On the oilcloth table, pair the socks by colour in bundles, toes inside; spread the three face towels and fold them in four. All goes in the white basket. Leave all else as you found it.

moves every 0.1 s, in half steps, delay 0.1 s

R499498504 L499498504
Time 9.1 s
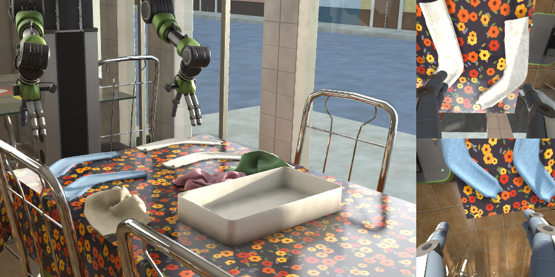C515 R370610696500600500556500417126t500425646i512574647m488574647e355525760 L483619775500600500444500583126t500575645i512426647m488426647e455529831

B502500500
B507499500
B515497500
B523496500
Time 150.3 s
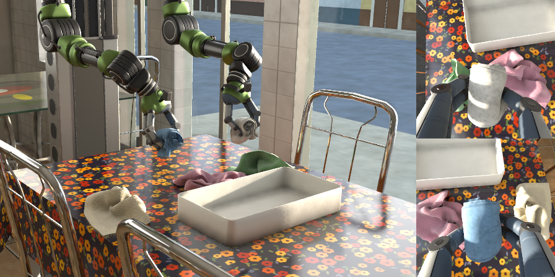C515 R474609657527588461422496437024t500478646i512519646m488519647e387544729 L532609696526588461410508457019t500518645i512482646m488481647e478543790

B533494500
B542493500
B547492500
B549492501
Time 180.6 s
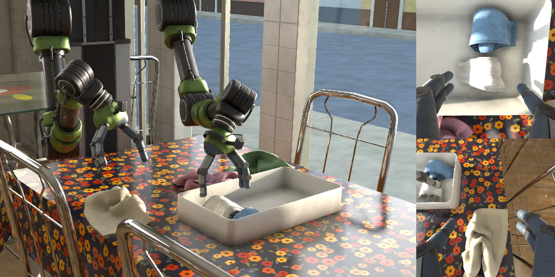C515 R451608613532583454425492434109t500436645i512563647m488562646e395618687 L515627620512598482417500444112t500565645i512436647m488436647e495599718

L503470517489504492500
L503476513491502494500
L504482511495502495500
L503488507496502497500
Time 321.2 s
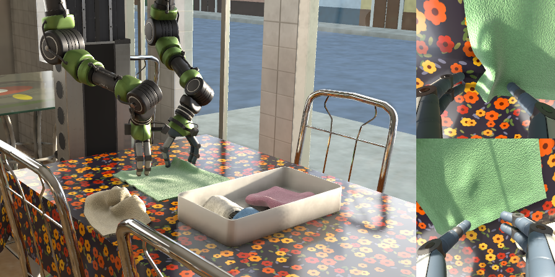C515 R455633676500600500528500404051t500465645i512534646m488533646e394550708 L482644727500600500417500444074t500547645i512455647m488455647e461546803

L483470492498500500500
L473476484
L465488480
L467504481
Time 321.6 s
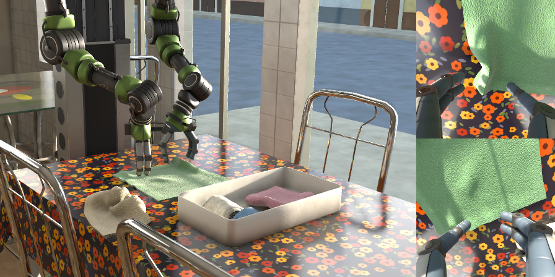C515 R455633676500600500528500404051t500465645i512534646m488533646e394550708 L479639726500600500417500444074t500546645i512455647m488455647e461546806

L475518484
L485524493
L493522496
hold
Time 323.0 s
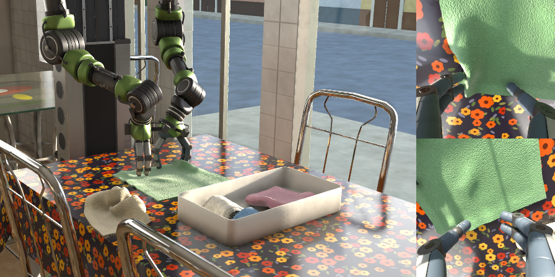C515 R455633676500600500528500404051t500465645i512534646m488533646e394550708 L474644722500600500417500444074t500546645i512455647m488455647e465547805

hold
Lt500501500
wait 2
Lt500509500i500491500m500491500
L501502504t500518500i500483500m500482500
L505502505t500519499i500481499m500480499
L507502508t500515499i500485499m500484499
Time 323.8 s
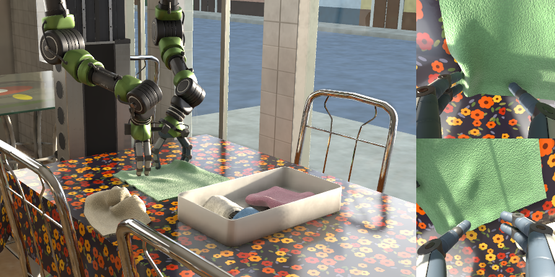C515 R455633676500600500528500404051t500465645i512534646m488533646e394550708 L475644722500600500417500444088t500553646i512448647m488449647e465547804

L505504507t500510499m500490499
L505502507t500503500i500498500m500497500
L505502505t500488502i500510502m500510502
L505500505t500475502i500519502m500521502
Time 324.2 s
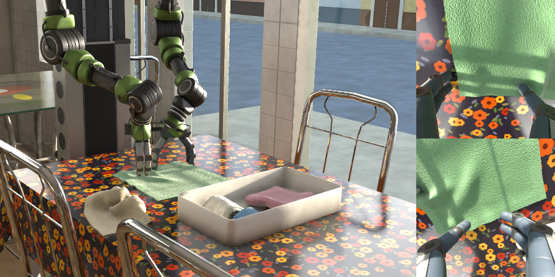C515 R455633676500600500528500404051t500465645i512534646m488533646e394550708 L476644723500600499417500444117t500568645i512434646m488433646e464547805

L505502505t500496500i500503500m500503500
L507504508t500495501i500502500m500502500
L507504508t500487500i500509500m500509500
Lt500484500i500513500
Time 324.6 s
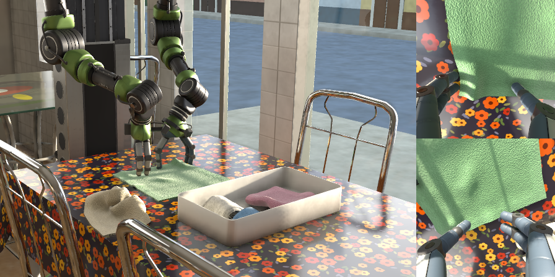C515 R455633676500600500528500404051t500465645i512534646m488533646e394550708 L477644724500600499417499444095t500556646i512443647m488444647e464546804

Lt500490500i500507500m500507500
Lt500494499i500505499m500505499
Lt500496499i500504499m500505499
Lt500497499i500503499m500504499
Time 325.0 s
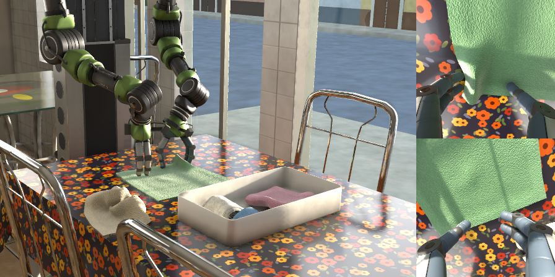C515 R455633676500600500528500404051t500465645i512534646m488533646e394550708 L477644724500600499417499444075t500546646i512454647m488453647e463546804

Lt500497500i500503500m500503500
Lt500497500m500503500
hold
Li500501500
L498498502508500491500t500498500
L496494501517500479500t500500501i500500499m500499500
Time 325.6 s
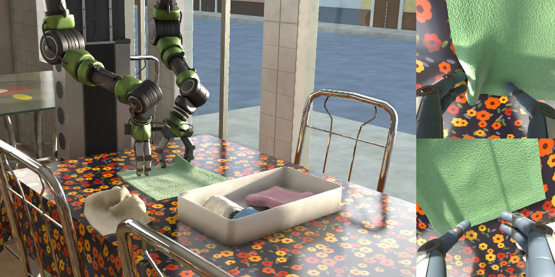C515 R455633676500600500528500404051t500465645i512534646m488533646e394550708 L477644724500600499417499444067t500543645i512458647m488459647e463546804

L494492499523500470500t500501501i500499500m500498500
L494494499523500466500
L494498499524500464500t500501500
L494500499524500464500
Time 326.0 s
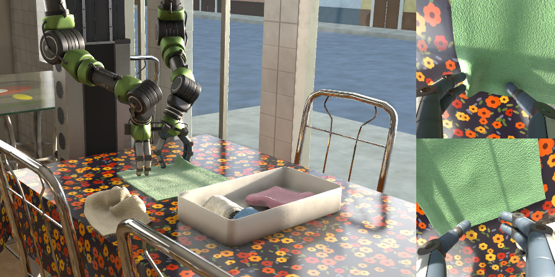C515 R455633676500600500528500404051t500465645i512534646m488533646e394550708 L477642724513599510418516444069t500544645i512458647m488458647e469547805

L492504498521500470500
R500500500 L491508496
L489510496509500488500t500502501
L487508493
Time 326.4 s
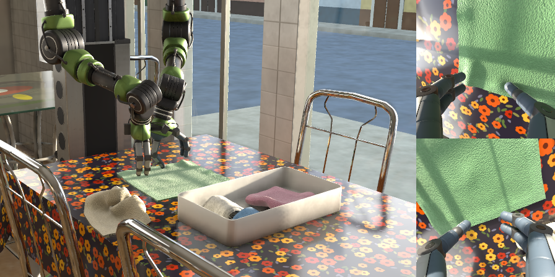C515 R455633676500600500528500404051t500465645i512534646m488533646e394550708 L475641723529594519422534447067t500541644i512457647m488457647e474548801

L483508492t500507502
L482508490t500510502
L480508490t500513502
L480508490t500516501
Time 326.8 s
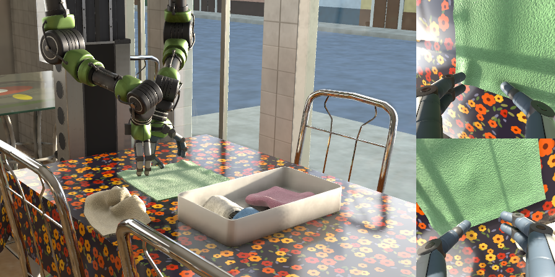C515 R455633676500600500528500404051t500465645i512534646m488533646e394550708 L473641721531593521423537448060t500535645i512457647m488457647e476549797

L480508490t500518501
L482508490t500520500
L485508493t500521500
L489508496t500522500
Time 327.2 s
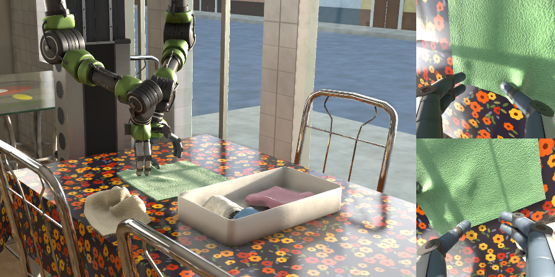C515 R455633676500600500528500404051t500465645i512534646m488533646e394550708 L470641719531593521423537448061t500536645i512457647m488457647e477549796

Lt500522500
Lt500523499
L498510502t500523499
Lt500522499
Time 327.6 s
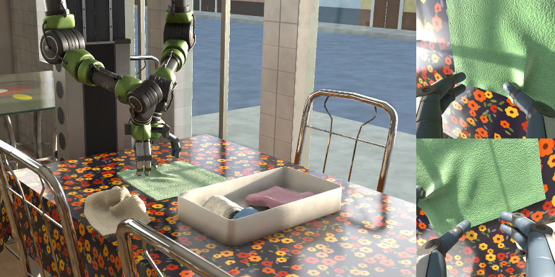C515 R455633676500600500528500404051t500465645i512534646m488533646e394550708 L469640718531593520423537448066t500540645i512457647m488457647e477549795

Lt500521499
Lt500521499
hold
L499512504t500521498
L503508507502500500500
L508504510499500506500
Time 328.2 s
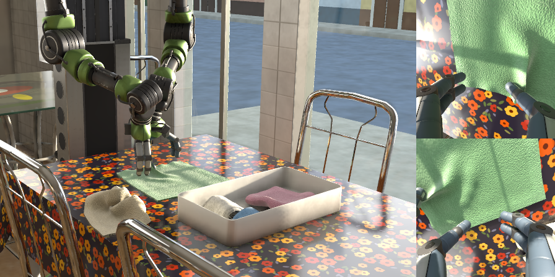C515 R455633676500600500528500404051t500465645i512534646m488533646e394550708 L469640718530593520423536447070t500544646i512457647m488457647e477549795

L513500515493500513500
L517498518490500520500t500512499
L521502519487500524500t500505500
L521506517484500525500t500498501
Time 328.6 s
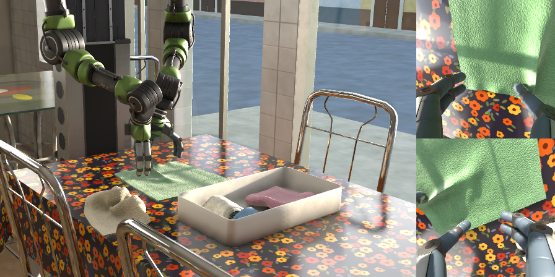C515 R455634676500600500528500404051t500465645i512534646m488533646e394550708 L471640720523596516421528446086t500560644i512457647m488457647e475548800

L519512514482500525500t500488501
L516518513481498525500t500485501
L511522508484498519500t500487500
L507520506489498512500t500492500
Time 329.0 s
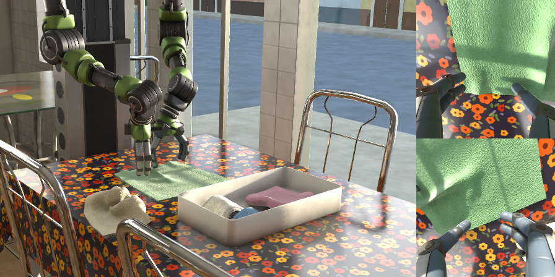C515 R455633676500600500528500404051t500465645i512534646m488533646e394550708 L474642722507600506418509444078t500552645i512457647m488457647e469547805

L504514503495500505500
Lt500497500
hold
Lt500496500
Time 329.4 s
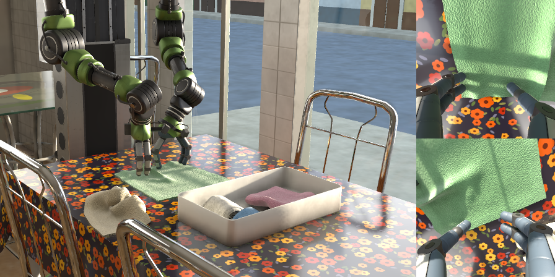C515 R455633676500600500528500404051t500465645i512534646m488533646e394550708 L474644723501600501418501443071t500546645i512457647m488457647e466547804

Lt500496501
hold
L500504502t500496501m500499500
Li500499500
L499502504
hold
Lt500497500
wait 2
L501502504
L505502505t500499500
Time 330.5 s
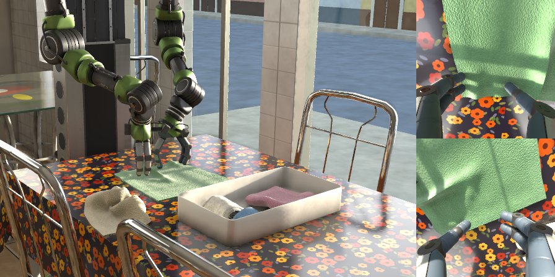C515 R455633676500600500528500404051t500465645i512534646m488533646e394550708 L475644723501600501418501443069t500543646i512457646m488457646e466547805

L509502508
L512502513
L515502515
L517502516t500500499
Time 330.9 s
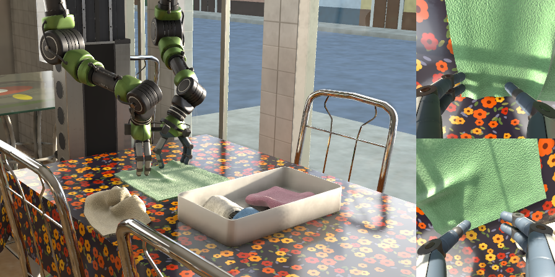C515 R455633676500600500528500404051t500465645i512534646m488533646e394550708 L476644724501600501418501443069t500543646i512457646m488457647e465547805

L519502516
L517502516
L514502513
L508502510t500500501
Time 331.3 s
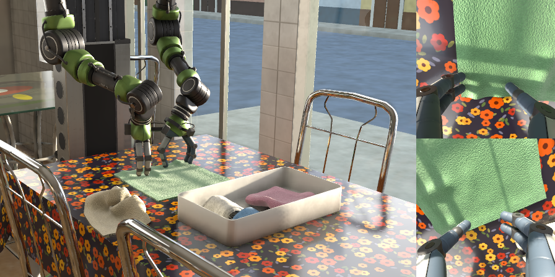C515 R455633676500600500528500404051t500465645i512534646m488533646e394550708 L479644726501600501418501443069t500543645i512457646m488457646e463546804

L505502507
L503502505i500500501
L501502504502500500500
hold
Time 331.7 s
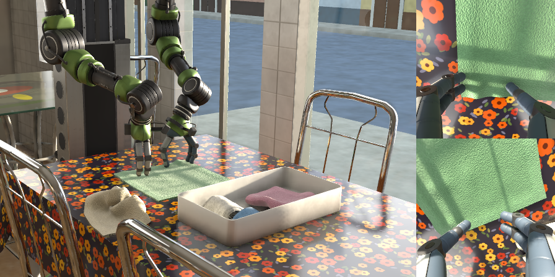C515 R455633676500600500528500404051t500465645i512534646m488533646e394550708 L480644726501600501418501443071t500545646i512458647m488457646e462546804

Li500499500
hold
R500500502500498500500 L502496502500502500500t500495500i500504500m500505500
R500500502500496500500 L504480503500506500500i500505500
R500500502500494500500 L508466502500512500500t500495500m500505500
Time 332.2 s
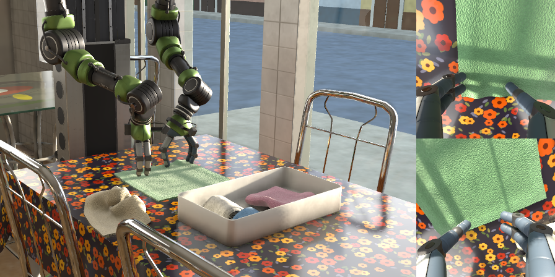C515 R455634676500600500528500404051t500465645i512534646m488533646e394550708 L480643727500600501417501444067t500543646i512459647m488459647e461546804

R498500500500492500500 L513454497498520500500t500495500i500505500m500505500
R498500500500488498500 L516456491498528500500t500495500i500505500m500505500
R500500500500488498500 L519466488500534500500t500495499i500504499
R500502502500488500500 L520476484502538500500t500485497i500512498m500512498
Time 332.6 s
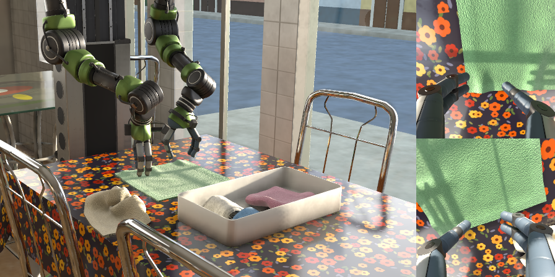C515 R455634676500600500534500406051t500465645i512534646m488533646e394550707 L483636726501600500411500455055t500537646i512465647m488465647e460546804

R500502502500490500500 L520484484502538500500t500496499i500504499m500503499
R498502500500492500500 L518488483500538500500t500502501i500498501m500499501
R498500500500492500500 L518490483500538500500i500495501m500495501
R498500502500492500500 L518492483500538500500
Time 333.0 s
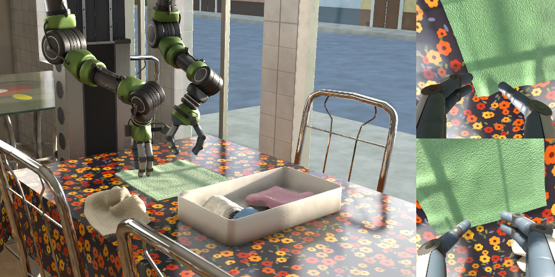C515 R455634676500600500539500408051t500465645i512534646m488533646e395550707 L486633723501600500403501477047t500532645i512469646m488468646e463548798

R500500502500492500500 L518492481502538500500t500502500
R500500502498492500500 L518494483502538500500
R500500500498492500500 L518494481500538500500
R498502502500492500500 L516496483500538500500
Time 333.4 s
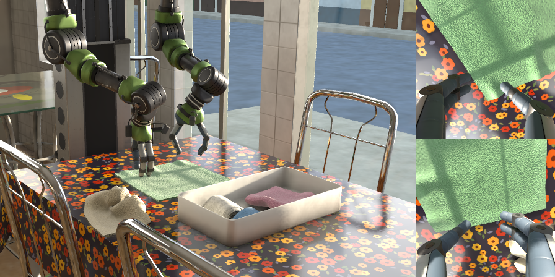C515 R455634676500600500544500410051t500465645i512534646m488533646e396550707 L490632719500600501400500500051t500535645i512467647m488466647e467550792

R498502502500494500500 L516498483500538500500
R498502502500494500500 L516498483500538500500
R500500500500492500500 L515500485500538500500
R500502500500492500500 L513500484500536500500
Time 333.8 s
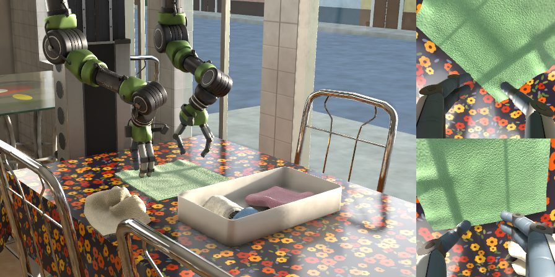C515 R455635676500600500547500412051t500465645i512534646m488533646e396550707 L493632716500600500403500523052t500535645i512467647m488466647e470550785

R500502502500492500500 L513502486502536500500
R500502502500494500500 L513502486500538500500
R498500502500492500500 L513504488496538497500
R498502500500492500500 L513506488495538497500
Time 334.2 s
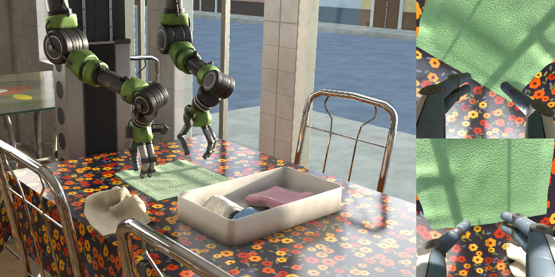C515 R455635676500600500551500414051t500465645i512534646m488533646e397549706 L495632713500600500410500544052t500535645i512467647m488466647e473551780

R498502502500492500500 L513508488493538496500
R500502502500494500500 L511508488493538496500
R500502502500494500500 L510512490493538494500
R500502502500494500500 L510512490495536495500
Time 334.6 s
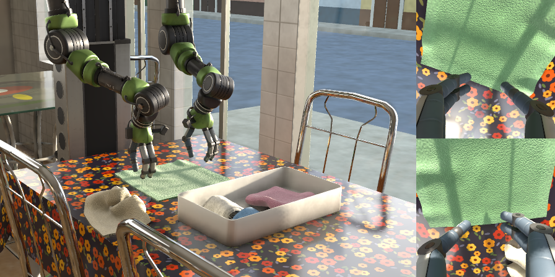C515 R455636676500600500555500417051t500465645i512534646m488533646e397549706 L498634711502600496423504564052t500535645i512467647m488466647e475551777

R498502502500494500500 L510512490497534495500
R498502500 L508510491498530498500
R498502500500496500500 L506508493500524498500
L503506496500516498500
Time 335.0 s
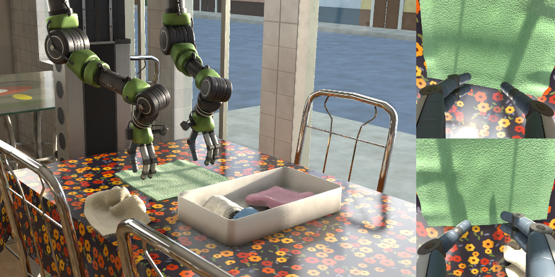C515 R455636676500600500558500419051t500465645i512534646m488533646e398549706 L500636709503600493439507579052t500535645i512467647m488466647e476551774

hold
hold
hold
hold
R500506502 L498506500502500502500
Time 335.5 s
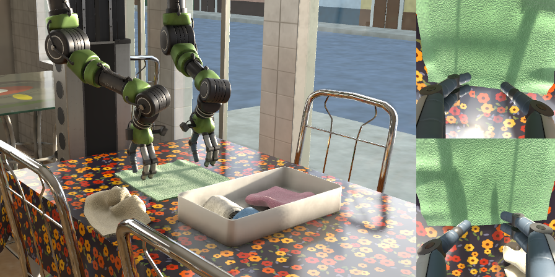C515 R455636676500600500559500419051t500465645i512534646m488533646e398549706 L500637709503600493442507581052t500535645i512467647m488466647e476551773

R498514502 L500512498504500503500
R498524502 L501522496507502504500
R498530502498502500500 L503528495509502504500
R497528504 L501526494509502504500
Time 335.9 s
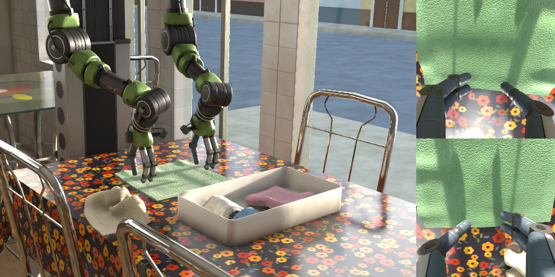C515 R455639676500600500559500419051t500465645i512534646m488533646e399549705 L500639708502600496442504581052t500535645i512467647m488466647e477550771

R499520504 L501520496
R500510502
hold
R498500502 L500498502500500500500
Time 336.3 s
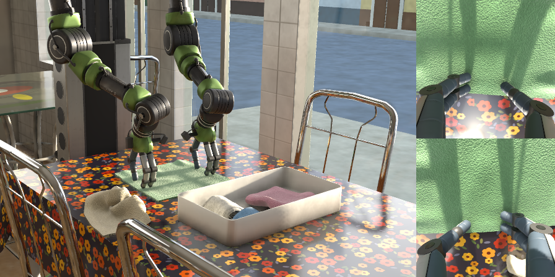C515 R455643676500600500558500419051t500465645i512534646m488533646e400549705 L501643708500600500442500582052t500535645i512467647m488466647e480550765

hold
hold
hold
R500500500 L498502500
R500502502
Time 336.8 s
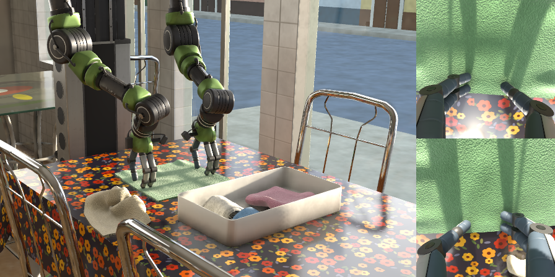C515 R455643676500600500558500419051t500465645i512534646m488533646e400549705 L501643708500600500442500582052t500535645i512467647m488466647e480550765

R500504502 L498504502
R498504502 L500504502
R498504502 L500506502
R498506502
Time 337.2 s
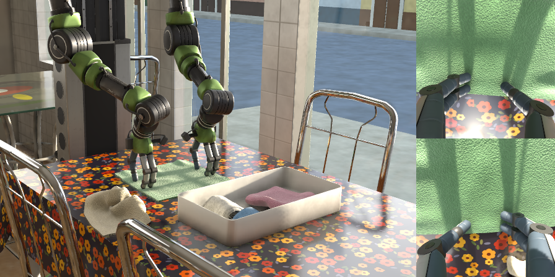C515 R455643676500600499558500419051t500465645i512534646m488533646e400549704 L501643708500600500442500582052t500535645i512466647m488466646e480550765

Rm500501501
Ri500500501 Li500499500
hold
Rm500502501
Rt500499501
Rt500504500i500496500m500496500 Lt500496500i500504500m500504500
Rt500505500i500495500m500495500 Lt500495500
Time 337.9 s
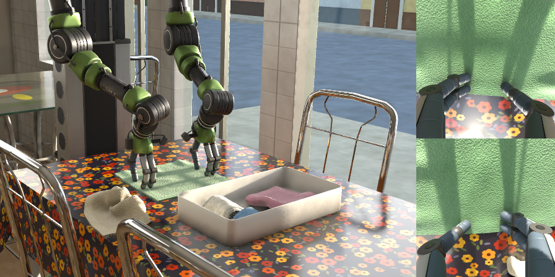C515 R455644676500600499558499419051t500465645i512534647m488533647e400549704 L501644708500600499442501582052t500535645i512466646m488466646e480550765

R498502502t500505500m500495500 Li500505500m500505500
R498502502502500500500t500505500i500495500m500495500 Lt500495500i500505500
R497504504t500505500i500495500m500495500 Lt500495500i500505500m500504500
Rt500505500i500495500m500495500 Lt500495500i500505500m500504500
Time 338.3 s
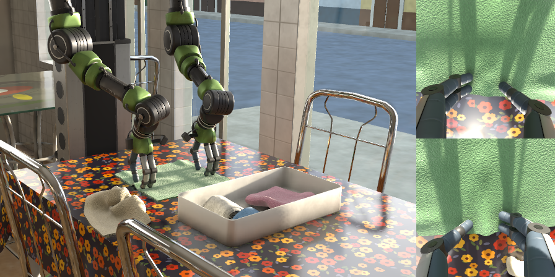C515 R455644676500600499558499419043t500470646i512530647m488529647e400549704 L501644707500600499442501582044t500531645i512470646m488469646e480550765

Rt500505500i500495500m500495500 Lt500495500i500505500m500504500
Rt500505500i500495500m500495500 Lt500495500i500505500m500504500
Rt500505500i500495500m500495500 Lt500495500i500505500m500504500
Rt500505500i500495500m500495500 Lt500495500i500505500m500504500
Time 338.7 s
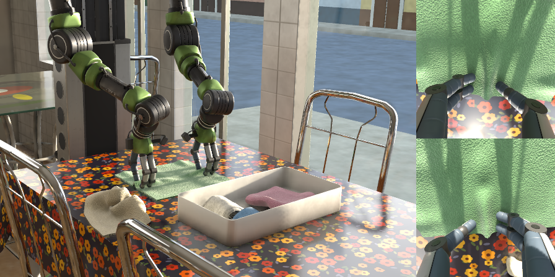C515 R455644676501600499558499419031t500476645i512525646m488524646e400549704 L501644707500600499442501582033t500525645i512475646m488473646e480550765

Rt500505500i500495500m500495500 Lt500495500i500505500m500504500
R495502503t500505500i500496500m500495500 L497504504t500495500i500505500m500504500
Rt500505500i500496500m500495500 Lt500495500i500505500m500504500
Rt500505500i500496500m500496500 Lt500495500i500505500m500504501
